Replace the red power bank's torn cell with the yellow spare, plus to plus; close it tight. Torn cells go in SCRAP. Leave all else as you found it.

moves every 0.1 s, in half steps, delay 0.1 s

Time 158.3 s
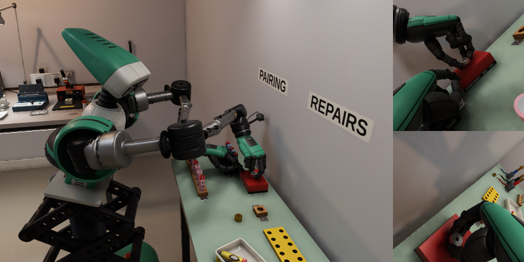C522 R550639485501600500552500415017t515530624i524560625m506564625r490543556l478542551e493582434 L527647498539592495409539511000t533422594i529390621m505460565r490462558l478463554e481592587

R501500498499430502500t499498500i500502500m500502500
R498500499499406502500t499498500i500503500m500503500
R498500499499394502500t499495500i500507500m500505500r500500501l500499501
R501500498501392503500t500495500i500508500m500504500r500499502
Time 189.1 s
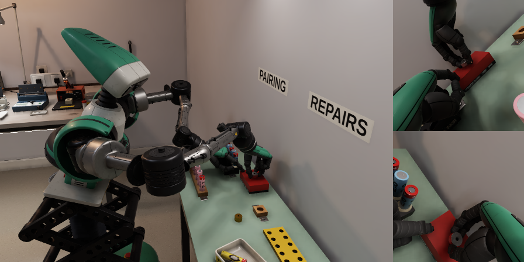C522 R550639485500600500586500551017t515529624i523561625m506561625r490540561l479539555e481586402 L527647498539592495409539511000t533422594i529390622m505460565r490462558l478463554e481592587

R504500500499598497500e530480558
R503500499499598497500t501513497r500501498l500501498
R503500499499598497500e532488578
R502500501501598498500 Li499508502
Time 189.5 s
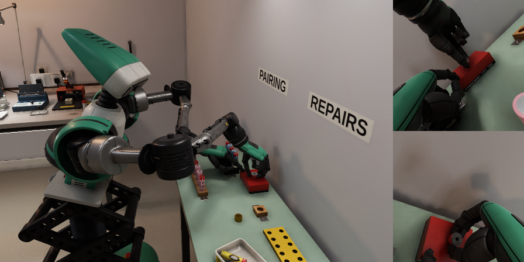C522 R550639485500600500598500482017t515528624i523560625m506561625r491540558l479539553e487582413 L527647498539592495409539511000t533422594i529390621m505460565r490462558l478463554e481592587

R500500500501598498500t502514496r499501499l500501499e526498589
R500500500500598500500
R499500502499576502500e514502575
R499500502499538502500r500502499l500501500
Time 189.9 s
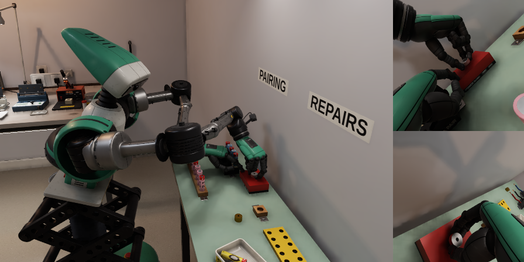C522 R550639485501600501561500421017t513528624i523560625m506561625r490541557l478541551e493582431 L527647498539592495409539511000t533422594i529390621m505460565r490462558l478463554e481592587

Rt503510498i500495498
Rt502508498i500496498m500494498 Li499508503
hold
hold
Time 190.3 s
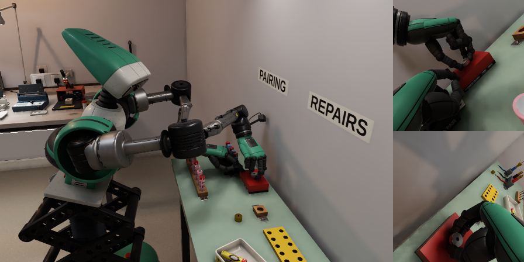C522 R550640485500600500547500412017t514529624i524560625m506562625r490543556l478542551e493582435 L527647498539592495409539511000t533422594i529390621m505460565r490462558l478463554e481592587

R500498500500494500500t501506498i499497499m500496498
R500498500500486500500t500502500i500499500m500498500
R500498500500472500500t500499500i500501500m500501500
R500498500500456500500t500499500i500501500
R501498498500432500500t500498500i500502500m500502500e485488437
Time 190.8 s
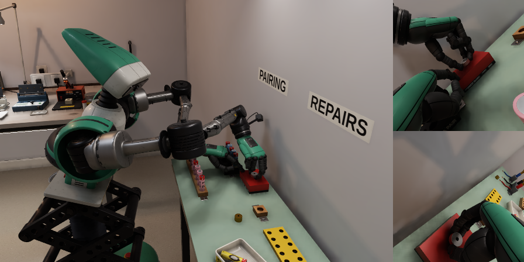C522 R550639485500600500557500418019t515528624i524561625m506563626r490543556l478542551e493581433 L527647498539592495409539511000t533422594i529390621m505460565r490462558l478463554e481592587

R503500499499408502500t500498500i500502500m500503500
R500500500499396502500t500496500i500506500m500506500r500499501l500499501e472500412
R500502500501394503500r500500503
R500502500501394503500t500498500i500505500r500499504l501498505e466516421
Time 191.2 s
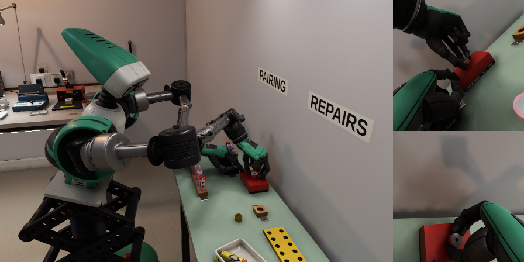C522 R550639485500600500595500468025t514525624i524564625m506566626r490543556l478541551e488580417 L527647498539592495409539511000t533422594i529390621m505460565r490462558l478463554e481592587

R500502500501396503500t500501500r500498507l501499504
R498500499501402503500r500499504l501498504e473520450
R501500498501408503500i499500500r500501503l500500504
R500502500501410503500r500500502
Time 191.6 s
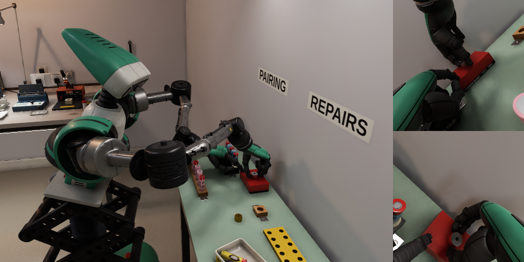C522 R550639485500600499590500543030t514524624i524569625m506570626r490541563l479539556e482584403 L527647498539592495409539511000t533422594i529390621m505460565r490462558l478463554e481592587

R500502500503410503500l500500502
R500500500503408503500l501500501
R500500500501402503500r500499501
R500498500501396503500r500499501
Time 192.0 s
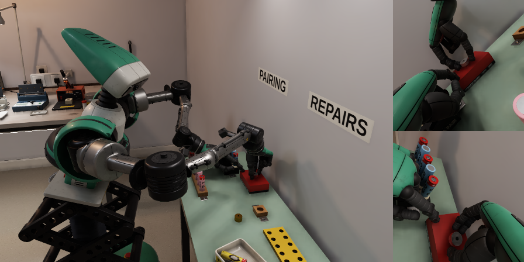C522 R550638485500600499544500590030t515525624i523569625m506570626r490541564l479539559e483591403 L527647498539592495409539511000t533422594i529390621m505460565r490462558l478463554e481592587

R501498498502394501500
R498498499502406501500r500500501
R497500501502446501500
R500500500500482500500 Li499507502
